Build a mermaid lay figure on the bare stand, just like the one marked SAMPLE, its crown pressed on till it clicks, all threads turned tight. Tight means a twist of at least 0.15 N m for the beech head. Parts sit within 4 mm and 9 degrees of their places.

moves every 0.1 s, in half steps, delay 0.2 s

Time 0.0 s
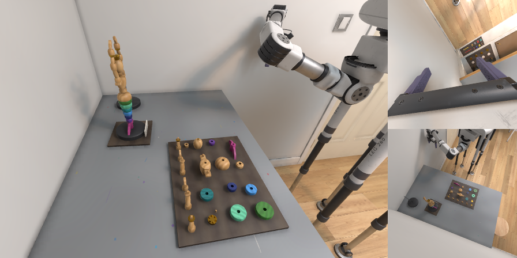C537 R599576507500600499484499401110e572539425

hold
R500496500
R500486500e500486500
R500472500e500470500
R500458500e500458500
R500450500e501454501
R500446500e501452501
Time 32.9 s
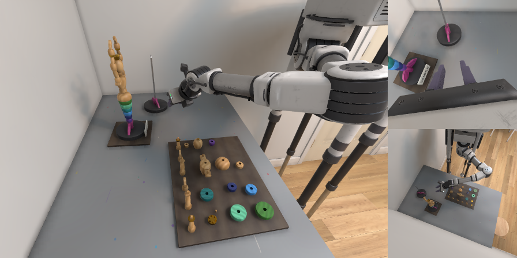C537 R486593412459571558582500557037e574531319

R577502415500496500500
R580510418500496500500
R582520421500496500500
R584532425501496499500
R582544438500496497500
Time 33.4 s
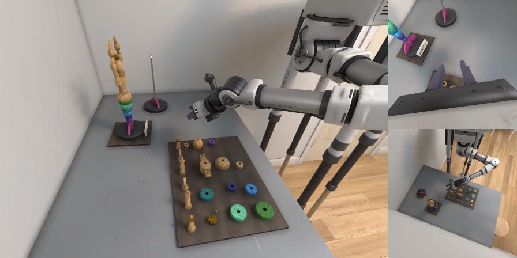C537 R507594390456570556579501561037e610535316

R576558452499496499500
R560556470
R539544485500498500500
R521526493
hold
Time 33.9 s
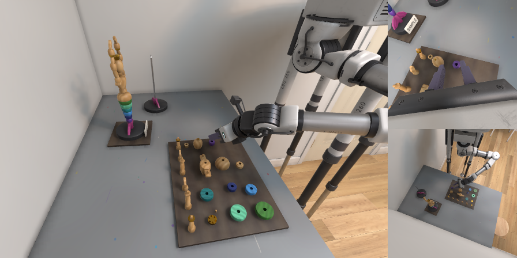C537 R524606380455570555578500563037e634543323

hold
hold
hold
R493514510
R487528518
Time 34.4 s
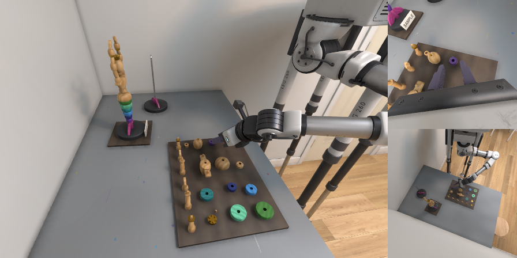C537 R525608379455571555577500563037e635543323

R481534524
R481532524
R484526521
R488520517
R493510510
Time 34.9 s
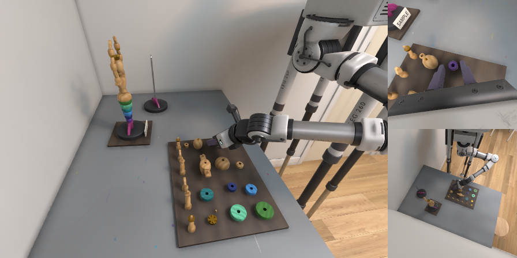C537 R521615385455571555577500563037e626547320

hold
hold
R500500500500500500479
hold
hold
hold
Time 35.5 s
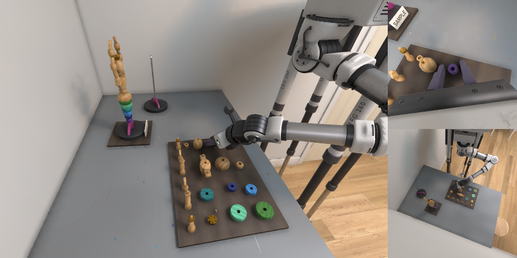C537 R520617386455571555577500563037e624547320

hold
hold
R500498500
R501480499
R501460501500506500500
R501444510500528500500
